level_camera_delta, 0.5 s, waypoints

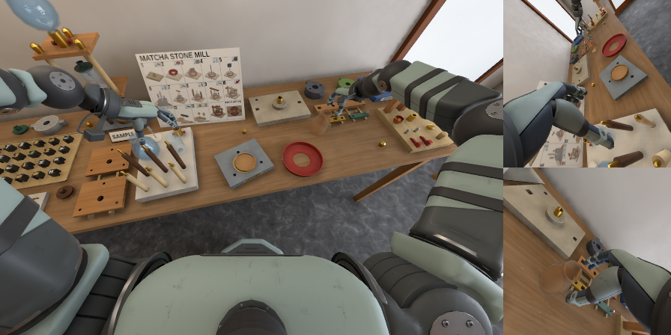R 333 472 541, -1 100 -1, -12 0 99, 61, tips 13 5 106, 20 78 106, 5 79 106, -8 34 55. L -262 364 320, 1 100 0, -78 0 -62, 81, tips 13 10 103, 18 -89 104, 3 -89 105, -11 -90 102. Base. Head 0 60. Camera 625, 0 87 49, 100 0 0

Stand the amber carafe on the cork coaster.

R488513526500516500509t500493499i500503499m500501500r500500500 L500500500500500500500 B500500500 E501499
